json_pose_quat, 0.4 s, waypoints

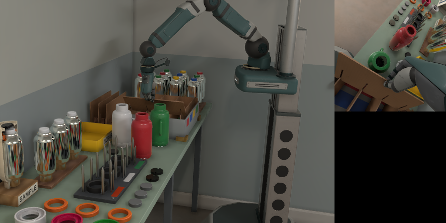R 539 200 188, -18 -57 -80, 25 76 -60, 0, tips 15 41 124, 17 53 125, 6 45 63. Base. Camera 312 2149 689, 8 -96 -27, -100 -9 4
{"arm": {"position": [0.539, 0.200, 0.188], "rotation": [0.047, -0.150, -0.937, 0.311], "gripper": 0.000, "thumb": [0.015, 0.041, 0.124], "index": [0.017, 0.053, 0.125], "middle": [0.006, 0.045, 0.063]}, "base": [0.000, 0.000, 0.000]}

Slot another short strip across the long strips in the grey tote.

{"arm": {"position": [0.534, 0.172, 0.178], "rotation": [0.060, -0.142, -0.935, 0.319], "thumb": [0.020, 0.072, 0.108], "index": [0.022, 0.022, 0.107], "middle": [0.006, 0.044, 0.063]}}
